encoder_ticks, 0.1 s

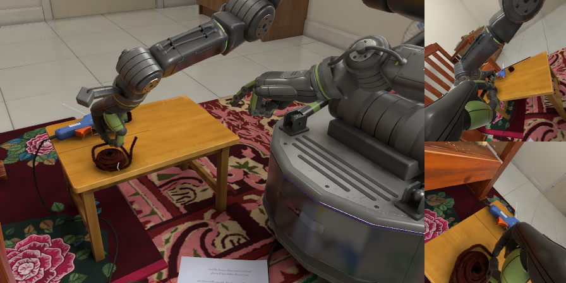R joints 30 9 -24 58 -18 -84 94, 541 -294 264, 1 -1 -100, 26 -97 1, 0, tips 18 34 107, 19 50 108, 7 45 63, -10 43 56, -22 42 51. L joints 43 33 -94 117 -3 -39 54, 323 -62 371, 19 -29 -94, -49 80 -35, 0, tips 33 -78 95, 28 -110 121, 5 -40 64, -10 -37 59, -22 -37 55. Torso joints 10. Camera 727 420 711, -45 -72 -52, -85 52 2
2394,2153,1780,2703,1839,1092,3114,0,18,34,107,19,50,108,7,45,63,-10,43,56,-22,42,51,2532,2419,980,3381,2013,1599,2659,0,33,-78,95,28,-110,121,5,-40,64,-10,-37,59,-22,-37,55,10

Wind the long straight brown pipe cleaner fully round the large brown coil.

2396,2152,1780,2689,1839,1104,3118,0,18,43,103,21,43,104,7,44,63,-11,42,56,-22,42,51,2532,2419,980,3381,2013,1599,2659,0,32,-77,94,28,-110,122,5,-40,64,-10,-38,59,-21,-37,55,10
